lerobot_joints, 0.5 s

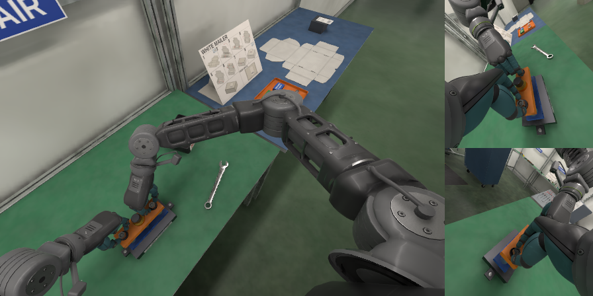R joints 72 37 -83 93 107 -65 -60, 485 -54 120, 1 1 -100, -29 96 0, 10, tips 15 29 124, 15 65 126, 7 42 72, -10 40 66. L joints 85 44 -101 108 88 -41 -10, 485 54 120, 1 0 -100, -31 95 0, 10, tips 15 -29 124, 15 -66 126, 6 -43 70, -10 -40 65. Torso joints 399. Base. Camera 204 -55 701, 35 -43 -83, -78 -63 0
{"right_j1.pos": 72.1, "right_j2.pos": 37.5, "right_j3.pos": -82.8, "right_j4.pos": 93.1, "right_j5.pos": 107.0, "right_j6.pos": -65.2, "right_j7.pos": -59.9, "right_grip.pos": 10, "right_thumb_x.pos": 15.3, "right_thumb_y.pos": 28.8, "right_thumb_z.pos": 124.1, "right_index_x.pos": 15.2, "right_index_y.pos": 64.9, "right_index_z.pos": 125.7, "right_middle_x.pos": 6.7, "right_middle_y.pos": 42.4, "right_middle_z.pos": 72.3, "right_ring_x.pos": -9.9, "right_ring_y.pos": 40.3, "right_ring_z.pos": 65.7, "left_j1.pos": 85.1, "left_j2.pos": 44.4, "left_j3.pos": -100.8, "left_j4.pos": 108.0, "left_j5.pos": 87.9, "left_j6.pos": -40.9, "left_j7.pos": -10.4, "left_grip.pos": 11, "left_thumb_x.pos": 15.2, "left_thumb_y.pos": -28.9, "left_thumb_z.pos": 124.3, "left_index_x.pos": 14.9, "left_index_y.pos": -65.6, "left_index_z.pos": 125.6, "left_middle_x.pos": 6.5, "left_middle_y.pos": -43.2, "left_middle_z.pos": 69.9, "left_ring_x.pos": -9.8, "left_ring_y.pos": -40.2, "left_ring_z.pos": 65.4, "t1.pos": 399.0, "forward.pos": 0.0, "left.pos": 0.0, "turn_left.pos": 0.0}

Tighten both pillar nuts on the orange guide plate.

{"right_j1.pos": 74.9, "right_j2.pos": 21.9, "right_j3.pos": -84.0, "right_j4.pos": 73.4, "right_j5.pos": 112.6, "right_j6.pos": -94.8, "right_j7.pos": -102.8, "right_grip.pos": 10, "right_thumb_x.pos": 15.4, "right_thumb_y.pos": 28.9, "right_thumb_z.pos": 124.1, "right_index_x.pos": 15.5, "right_index_y.pos": 64.3, "right_index_z.pos": 125.7, "right_middle_x.pos": 5.7, "right_middle_y.pos": 43.1, "right_middle_z.pos": 74.2, "right_ring_x.pos": -9.9, "right_ring_y.pos": 40.3, "right_ring_z.pos": 65.9, "left_j1.pos": 68.4, "left_j2.pos": 42.1, "left_j3.pos": -84.8, "left_j4.pos": 119.0, "left_j5.pos": 40.6, "left_j6.pos": -68.3, "left_j7.pos": 58.6, "left_grip.pos": 11, "left_thumb_x.pos": 15.3, "left_thumb_y.pos": -29.0, "left_thumb_z.pos": 124.3, "left_index_x.pos": 14.8, "left_index_y.pos": -65.1, "left_index_z.pos": 125.5, "left_middle_x.pos": 6.5, "left_middle_y.pos": -43.0, "left_middle_z.pos": 73.0, "left_ring_x.pos": -9.8, "left_ring_y.pos": -40.2, "left_ring_z.pos": 65.4, "t1.pos": 399.0, "forward.pos": 0.0, "left.pos": 0.2, "turn_left.pos": 0.0}
